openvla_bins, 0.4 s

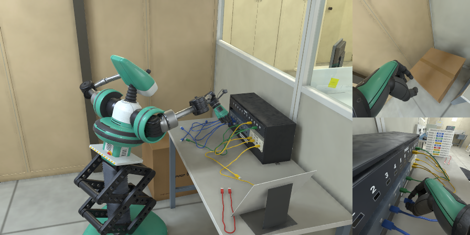R 356 33 2151, 53 75 41, 21 35 -91, 3, tips 15 33 124, 16 57 126, 6 46 62, -10 43 56, -22 42 51. L -225 -182 2393, 22 90 38, -10 40 -91, 14, tips 15 -27 124, 15 -68 126, 6 -43 74, -10 -40 66, -21 -39 59. Base. Camera 1776, 0 -91 -41

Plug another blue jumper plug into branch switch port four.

121 130 124 128 128 128 0 128 128 128 128 128 128 128 128 128 128 128 128 128 128 128 128 128 128 128 128 128 37 128 128 128 128 128 128 128 128 128 128 128 128 128 128 128 135 128 128
